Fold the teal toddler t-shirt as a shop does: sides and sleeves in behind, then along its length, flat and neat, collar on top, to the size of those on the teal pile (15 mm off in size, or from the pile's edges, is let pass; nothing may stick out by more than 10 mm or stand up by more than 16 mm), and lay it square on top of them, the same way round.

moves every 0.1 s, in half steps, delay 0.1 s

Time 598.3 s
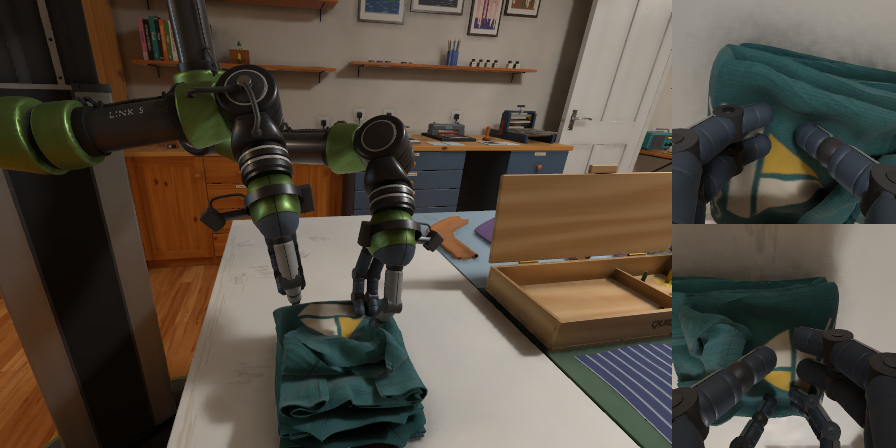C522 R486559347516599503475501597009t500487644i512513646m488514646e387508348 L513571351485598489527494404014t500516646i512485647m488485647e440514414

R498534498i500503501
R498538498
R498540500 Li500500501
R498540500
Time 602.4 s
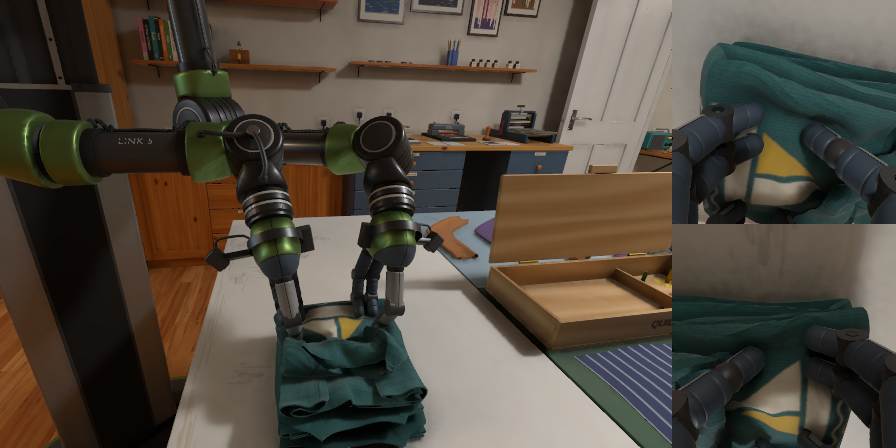C522 R486571345517599497476507597027t500477645i512523646m488521647e388508348 L513571350485598488528492404026t500522646i512478646m488479647e440514414

R500502494i500508501m500507500 L500500492t500505500i500491500m500496500
R500500494500500500500t500495500i500510501m500509500 L500500492502500500500t500506500i500489500m500494500
R500500492502500500500i500510501 L500500492m500496500
R500500492t500495500i500512501m500509500 L500500494t500505500i500490500m500495500
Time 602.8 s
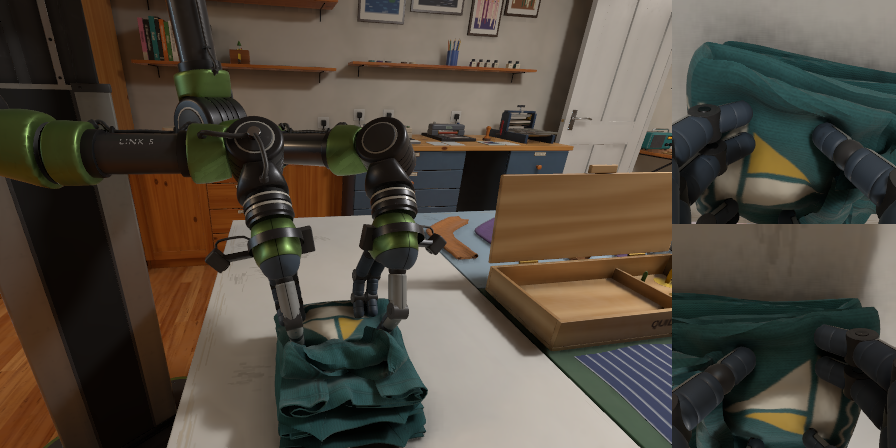C522 R486571344517598495476509597040t500472645i512528646m488529646e388508348 L514571348485598488528492404039t500528646i512470646m488473647e441514414

R500502492502500500500 L500500494502500500500i500491501
R498502494502500500500t500495500i500511501m500508500 L500498494t500505500i500490501m500495500
R498502494t500495500i500510500m500507500 L500498492502500500500t500504500
R500502494502500500500t500492500i500513500m500509500 L500500494t500506500i500490500m500494500
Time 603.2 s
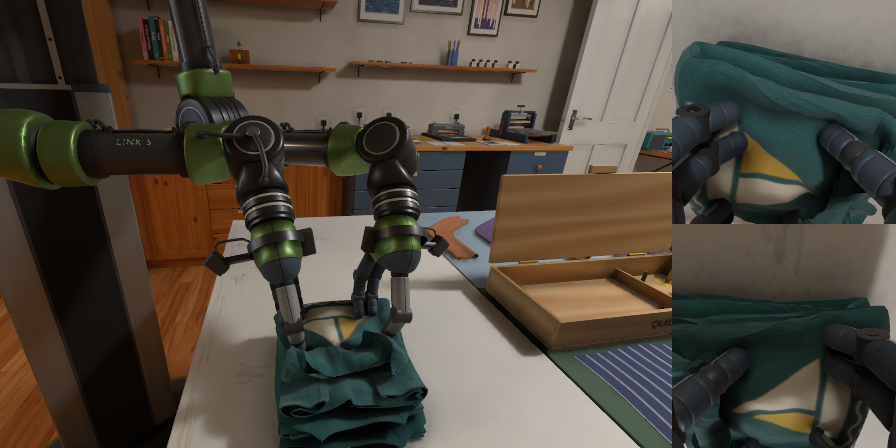C522 R487571343517599496476508597050t500468645i512534646m488536646e388508348 L514571347485598489528494404050t500533646i512464646m488468647e442514413

R500502494t500492500 L500500494502500500500t500504500m500496500
R500500492502500500500t500489500i500513500m500508500 L500500494t500505500i500490500m500494500
R500500492t500489500i500512500m500506500 L500500492t500504500m500496500
R500502492502500500500t500486500i500514500m500507500 L500500492502500502500t500506500i500491500m500494500
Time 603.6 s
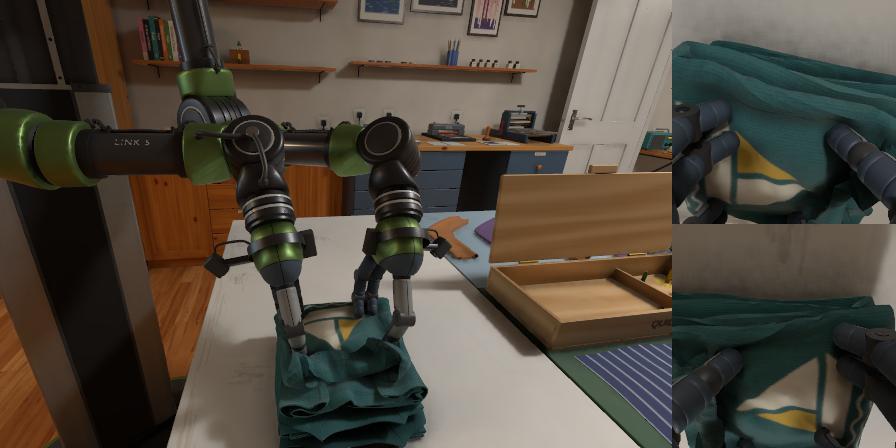C522 R487571342517599498476506597061t500463645i512540646m488542646e388508347 L514571346485598490528495404061t500538646i512458646m488462647e443514412

R500502492t500487500 L500500492m500496500
R500500492t500484500i500512500m500508500 L500498492t500506500i500491500m500494500
R499500490500500500500t500484499 L500498494t500504500m500496500
R499500490t500481499i500514500m500508500 L500498494t500505500i500491500m500494500
